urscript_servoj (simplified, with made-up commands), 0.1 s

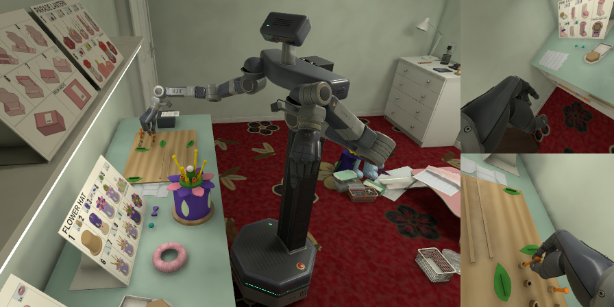R joints 59 68 -62 38 87 -68 -61, 578 -502 915, 0 1 -100, 88 47 1, 0, tips 15 36 124, 17 53 126, 6 43 68, -10 40 61, -21 40 55. L joints 105 91 -46 107 74 -107 43, 302 519 1219, 0 0 -100, -64 -77 0, 26, tips 15 -18 125, 15 -75 126, 6 -44 74, -10 -40 66, -22 -39 60. Torso joints 622. Base. Camera 736 1095 1730, -32 -79 -53, -93 38 0
right: servoj([1.0335, 1.1811, -1.0851, 0.6690, 1.5237, -1.1855, -1.0657])
right: rq_move(255)
right: set_thumb([0.015, 0.036, 0.124])
right: set_index([0.017, 0.053, 0.126])
right: set_middle([0.006, 0.043, 0.068])
right: set_ring([-0.010, 0.040, 0.061])
right: set_little([-0.021, 0.040, 0.055])
left: servoj([1.8251, 1.5854, -0.8049, 1.8672, 1.2935, -1.8643, 0.7466])
left: rq_move(186)
left: set_thumb([0.015, -0.018, 0.125])
left: set_index([0.015, -0.075, 0.126])
left: set_middle([0.006, -0.044, 0.074])
left: set_ring([-0.010, -0.040, 0.066])
left: set_little([-0.022, -0.039, 0.060])
set_torso([0.622])
set_base([0.000, 0.000, 0.0000])

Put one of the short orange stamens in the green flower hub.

right: servoj([1.1511, 1.1710, -1.1450, 0.8944, 1.5094, -1.2211, -0.9277])
right: rq_move(254)
right: set_thumb([0.016, 0.044, 0.122])
right: set_index([0.018, 0.044, 0.123])
right: set_middle([0.006, 0.043, 0.066])
right: set_ring([-0.010, 0.040, 0.059])
right: set_little([-0.021, 0.040, 0.053])
left: servoj([1.8270, 1.5846, -0.8036, 1.8680, 1.2943, -1.8644, 0.7455])
left: rq_move(185)
left: set_index([0.015, -0.075, 0.125])
